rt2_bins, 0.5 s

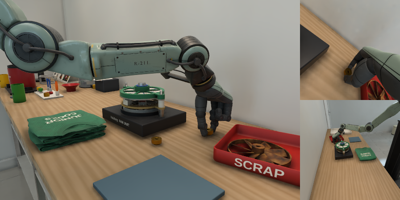R 676 -420 21, 0 0 -100, 98 -18 0, 13, tips 20 32 148, 21 76 150, 8 52 86, -13 49 76. Base. Camera 81 -676 269, 75 62 -24, 63 -77 -2

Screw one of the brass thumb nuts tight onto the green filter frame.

0 128 129 197 128 128 128 255 127 129 128 128 127 128 128 128 123 128 129 124 128 128 128
